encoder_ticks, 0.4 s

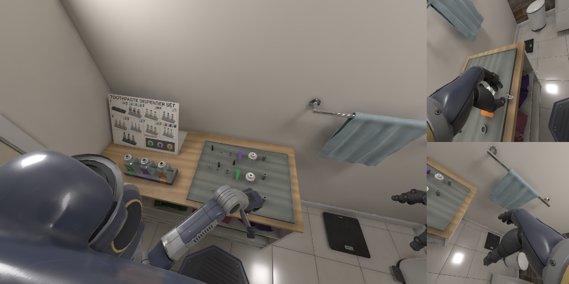R joints 50 34 -13 117 35 -115 -17, 411 -362 335, 0 0 -100, 100 9 0, 96, tips 15 -12 123, 21 106 124, 4 106 125, -13 107 122, -28 104 102. L joints 17 -12 -45 104 0 -60 -15, 352 -12 84, 0 1 -100, -77 63 0, 22, tips 15 -28 124, 23 -65 125, 6 -65 125, -10 -40 66, -21 -39 60. Torso joints 713. Base. Head 26 50. Camera 101 32 770, 58 28 -77, 44 -90 0
2619,2435,1897,3378,2446,738,1854,96,15,-12,123,21,106,124,4,106,125,-13,107,122,-28,104,102,2247,1917,1532,3229,2052,1370,1879,22,15,-28,124,23,-65,125,6,-65,125,-10,-40,66,-21,-39,60,713,0,0,2048,2345,2618

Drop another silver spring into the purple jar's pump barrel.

2619,2435,1897,3379,2446,738,1854,96,15,-12,123,21,106,124,4,106,125,-13,107,122,-28,104,102,2218,2082,1618,3122,2432,1171,1369,22,15,-28,124,23,-65,125,6,-65,125,-10,-40,65,-21,-39,60,713,0,0,2048,2345,2618
